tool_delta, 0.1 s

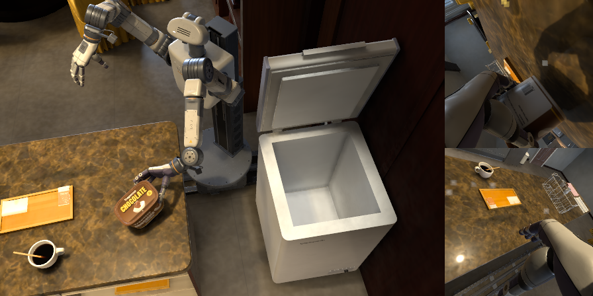R -542 1110 1053, 0 100 0, -69 0 -72, 96, tips 15 -12 123, 21 106 124, 4 106 125, -13 107 122, -28 104 102. L -340 1359 667, -48 31 -82, 79 -25 -56, 96, tips 14 11 123, 21 -100 126, 4 -101 127, -12 -99 123, -28 -105 101. Base. Camera 2352, -4 84 54, 100 5 0

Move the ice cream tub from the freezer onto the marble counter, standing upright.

R500500500 L514498498500493498484t501460503i500520503m501514500r500507501l500500500 B500500500
